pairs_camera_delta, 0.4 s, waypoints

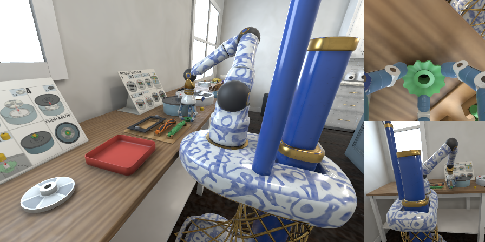R 36 -19 989, -4 93 36, -24 34 -91, 47, tips 0 -33 146, 28 16 146, -26 14 146. Base. Camera 360, 4 -93 -36

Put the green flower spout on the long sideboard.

position x=+0 y=-1 z=+0 grip=+4 thumb thumb_x=+0 thumb_y=-2 thumb_z=+0 index index_x=+2 index_y=+1 index_z=+0 middle middle_x=-2 middle_y=+1 middle_z=+0 | base forward=+0 left=+0 turn_left=+0.0
